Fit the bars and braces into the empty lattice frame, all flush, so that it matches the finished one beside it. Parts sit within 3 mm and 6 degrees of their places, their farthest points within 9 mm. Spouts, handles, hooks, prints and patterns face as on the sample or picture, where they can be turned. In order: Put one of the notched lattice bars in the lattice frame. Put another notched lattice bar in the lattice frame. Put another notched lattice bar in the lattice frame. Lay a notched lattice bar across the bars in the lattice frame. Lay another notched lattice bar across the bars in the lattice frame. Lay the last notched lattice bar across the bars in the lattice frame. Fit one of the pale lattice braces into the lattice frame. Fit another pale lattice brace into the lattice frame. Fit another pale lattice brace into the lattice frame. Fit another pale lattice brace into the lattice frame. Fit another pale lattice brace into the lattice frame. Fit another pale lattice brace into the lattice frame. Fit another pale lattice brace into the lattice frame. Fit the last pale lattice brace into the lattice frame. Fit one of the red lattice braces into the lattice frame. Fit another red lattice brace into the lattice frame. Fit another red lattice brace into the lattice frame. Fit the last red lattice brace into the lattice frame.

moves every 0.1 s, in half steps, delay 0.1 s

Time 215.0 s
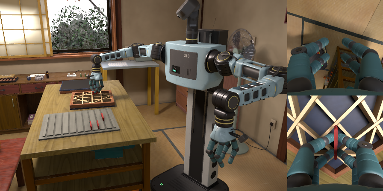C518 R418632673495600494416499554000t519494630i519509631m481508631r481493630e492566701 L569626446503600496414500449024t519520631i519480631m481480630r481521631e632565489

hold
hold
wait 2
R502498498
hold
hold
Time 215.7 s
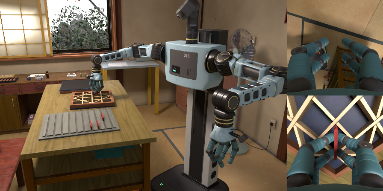C518 R418633673495600495416499554000t519494630i519509631m481508631r481493630e493566702 L569626446503600496414500449024t519520631i519480631m481480630r481521631e632565489

hold
R500508500
R500516500500498498500
R502516504
R504510506m500458463
R504506504506500498500
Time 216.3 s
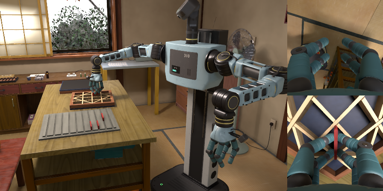C518 R418635673496600495416500554000t519494630i519509631m481508631r481493630e492566701 L569626446503600496414500449024t519520631i519480631m481480630r481521631e632565489

R502506500512502493500
R500510498514500493500
R500512498510500494500
R500510500
R502506500
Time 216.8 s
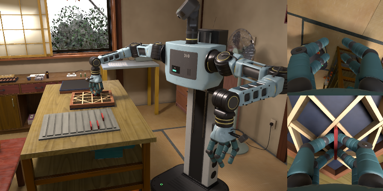C518 R418637673500600501416499554000t519494630i519509631m481508631r481493630e488565699 L569626446503600496414500449024t519520631i519480631m481480630r481521631e632565489

hold
Rt499526483
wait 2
Rt500514493i500475485m500475485r500523486
Rt501500500i500501500m500499500r500499500
R502500500t500498500i500502500m500502500r500498500
Rt500496500i500504500m500504500r500496500
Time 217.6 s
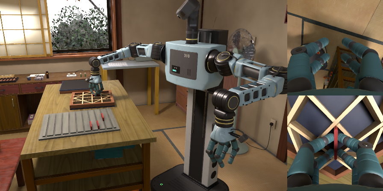C518 R418637673500600501416499554003t519492630i519511631m481511631r481491631e488565699 L570626446503600496414500449024t519520631i519480631m481480630r481521631e632565489

Rt500490500i500509500m500509500r500490500
Rt500488500i500510499m500510499r500489500
Rt500491501i500508500m500507500
Rt500491502i500507501m500506500r500492501
Rt500493502i500504501r500494501
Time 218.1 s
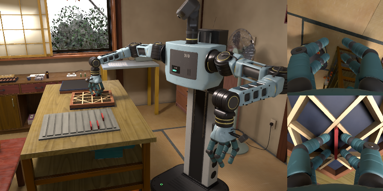C518 R418637673500600501416499554022t519482630i519520630m481520631r481481630e488565699 L570626446503600496414500449024t519520631i519480631m481480630r481521631e632565489

Rm500501500r500495501
R502502502
R502498502t500495502i500500501
R504490500r500498501
R508478498498500498500i500499500r500500501
R514472493496502496500t500499500r500502500
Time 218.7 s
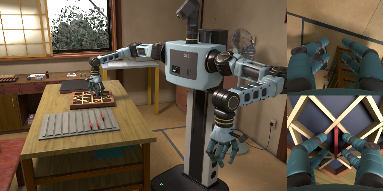C518 R419635673500600501416500554029t519476632i519521631m481521631r481477632e489565699 L569626446503600496414500449024t519520631i519480631m481480630r481521631e632565489

R519474489496502494500t500503499r500503499
R521484487496502492500t500504499
R519494489496502494500r500502500
R514506493r500501500
R508518498498500498500
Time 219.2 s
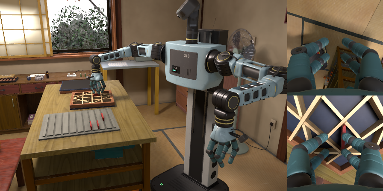C518 R422633671504600498417505555025t519479631i519521631m481521631r481480631e490565700 L570626446503600496414500449024t519520631i519480631m481480630r481521631e632565489

R504528500
R504534502
R502530502i500499500m500499501
R502520502
hold
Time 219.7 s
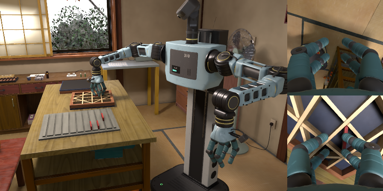C518 R423636671504600498417504555025t519479631i519520631m481520631r481480631e489565700 L570626446503600496414500449024t519520631i519480631m481480630r481521631e632565489

hold
hold
R502506500
R502498500i500500501
R502494500
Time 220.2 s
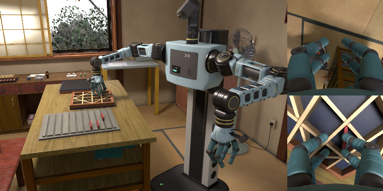C518 R423636670504600498417504555025t519479631i519520631m481520631r481480631e489565700 L570626446503600496414500449024t519520631i519480631m481480630r481521631e632565489

R502490500
R504486490498498498500
R509482476498496500500
R515482445500488500500
R520486417500478502500
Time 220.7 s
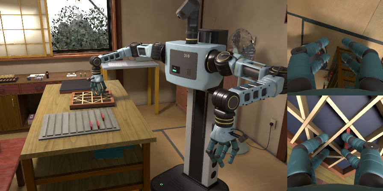C518 R424634667505600497415505553025t519479631i519520631m481520632r481480631e489565700 L570626446503600496414500449024t519520631i519480631m481480630r481521631e632565489

R525490391500470502500
R530492376500466502500
R534496368500464502500
R533498364500464502500
R533498364498464502500
